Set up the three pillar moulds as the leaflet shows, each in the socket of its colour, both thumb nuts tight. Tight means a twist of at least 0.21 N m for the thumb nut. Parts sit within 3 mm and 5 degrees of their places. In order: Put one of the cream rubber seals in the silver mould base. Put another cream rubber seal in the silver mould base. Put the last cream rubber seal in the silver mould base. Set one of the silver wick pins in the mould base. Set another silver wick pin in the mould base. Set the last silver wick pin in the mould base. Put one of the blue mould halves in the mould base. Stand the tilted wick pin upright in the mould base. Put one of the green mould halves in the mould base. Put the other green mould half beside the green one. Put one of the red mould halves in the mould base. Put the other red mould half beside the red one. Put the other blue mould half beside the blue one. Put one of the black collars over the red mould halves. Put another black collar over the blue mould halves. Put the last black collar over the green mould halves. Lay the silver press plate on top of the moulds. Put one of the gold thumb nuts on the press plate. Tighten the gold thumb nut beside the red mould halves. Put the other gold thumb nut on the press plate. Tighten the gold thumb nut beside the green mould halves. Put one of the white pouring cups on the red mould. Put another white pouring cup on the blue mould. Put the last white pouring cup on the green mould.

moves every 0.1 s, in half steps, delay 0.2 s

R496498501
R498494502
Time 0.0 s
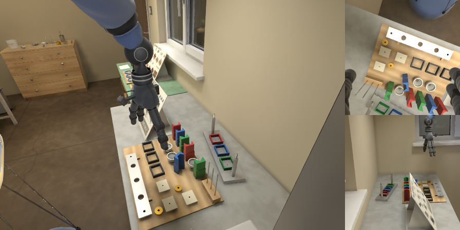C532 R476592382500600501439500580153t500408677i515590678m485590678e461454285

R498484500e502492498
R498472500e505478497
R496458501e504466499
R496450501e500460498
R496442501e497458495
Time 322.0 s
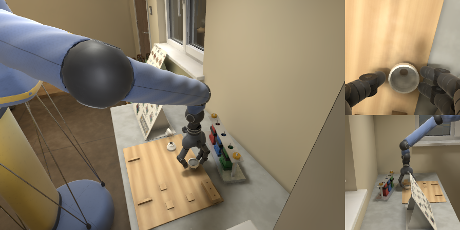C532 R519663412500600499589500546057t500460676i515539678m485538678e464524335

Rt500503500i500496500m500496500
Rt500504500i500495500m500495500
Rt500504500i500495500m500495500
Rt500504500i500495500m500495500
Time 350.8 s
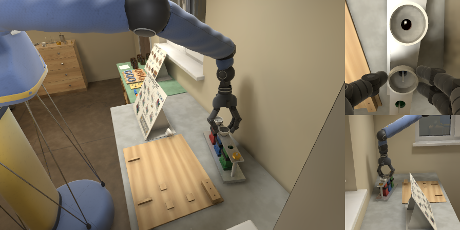C532 R557634437504598483599499514051t500462676i515534678m485536678e481502385

hold
Rt500499500
R496494500
R496484500
R496470502502498500500t500498500i500502500m500502500
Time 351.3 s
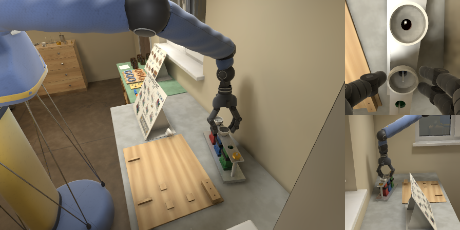C532 R557634437504598483599499514055t500461676i515537678m485538678e481502385

R494456504500490500500e502474500
R490448507498478500500t500499500
R481450515498460500500
R475458518498446500500
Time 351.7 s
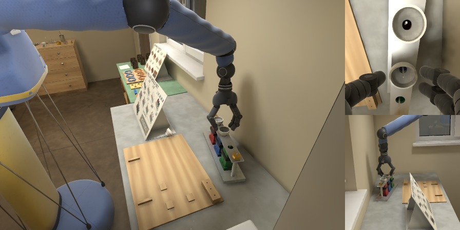C532 R556628438505598483598498519058t500459676i515539678m485539678e481496382

R471470520496434500500e497466490
R471478524496426500500e495462488
R468484526496420500500
R465490524496420500500e494498466
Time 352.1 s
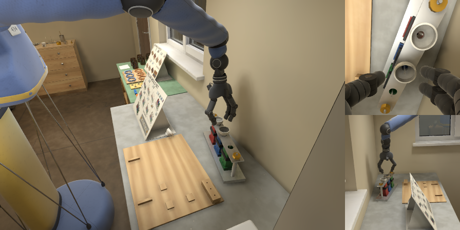C532 R552621441512598484582499557058t500459676i515539678m485540678e480487378

R467494522498422498500e493510456
R467498520498422498500e491522447
R467500524498420498500e491518452
R467506524498420498500e491510460
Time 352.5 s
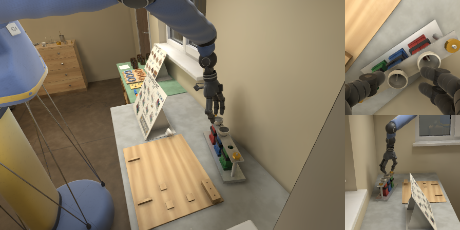C532 R546619446521597491538500593058t500459676i515539678m485540678e478486369

R469504524500422496500e492496468
R467506524500422496500e489510459
R467508522502422498500e487528447
R469508520502420498500e489526457
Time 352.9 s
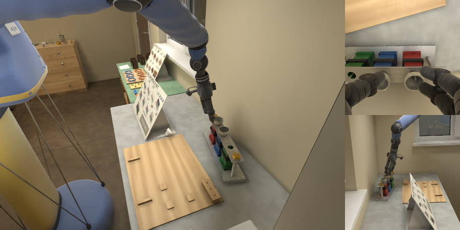C532 R540621451525597503481502598058t500459676i515539678m485540678e476486361

R471510520502420498500e490510467
R471508524504420498500e493498478
R471510522504420498500e492522472
R471508522504420498500e494532476
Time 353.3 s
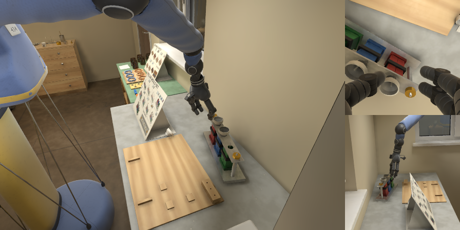C532 R534623456521596517431503572058t500459676i515539678m485540678e474488354

R471514520504422498500e497522486
R473512524506422498500e502504506
R471514524506420498500e508500524
R472510526506420500500e510510529
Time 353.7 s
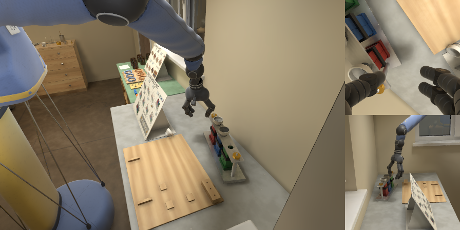C532 R527627461508595529401504516058t500459676i515539678m485540678e474491352

R471514524504420500500e512524533
R471518524504422500500
R474516526504420502500e520522559
R474514526504420502500e521516571
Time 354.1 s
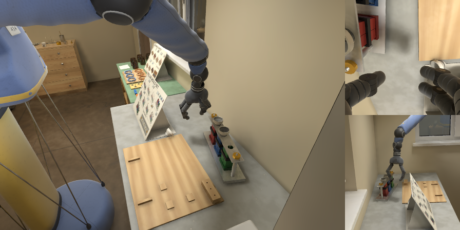C532 R521630466491594532409505460058t500459676i515539678m485540678e476492359

R472516526504420502500e519522579
R472516526504422502500e520516595
R472516528502422504500e521518605
R474516530502420504500e516516621
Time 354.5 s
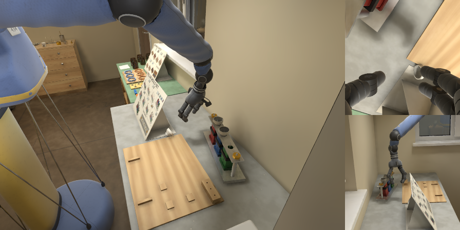C532 R516634471475593526439506421058t500459676i515539678m485540678e480495374

R470524528500420504500e514530623
R474516528500420502500e506530622
R470522528500420504500e500536628
R470524526500424504500e496526629
